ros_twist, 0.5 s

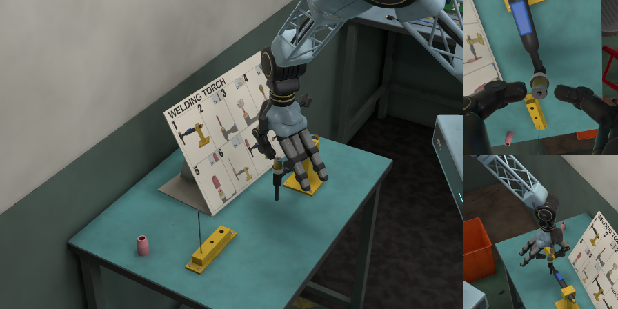R 535 -136 173, 0 0 -100, -66 75 0, 35, tips 0 -30 158, 30 121 160, 0 28 160, -30 122 159. Camera 631 1297 1196, 1 -82 -57, -100 -1 0

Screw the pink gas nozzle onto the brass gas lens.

twist: {linear: {x: 0.036, y: 0.022, z: 0.074}, angular: {x: 0.00, y: 0.01, z: 0.07}}
gripper: {position: 0.040}
thumb: {thumb_x: 0.000, thumb_y: 0.000, thumb_z: 0.000}
index: {index_x: 0.000, index_y: 0.000, index_z: 0.000}
middle: {middle_x: 0.000, middle_y: 0.000, middle_z: 0.000}
ring: {ring_x: 0.000, ring_y: 0.000, ring_z: 0.000}
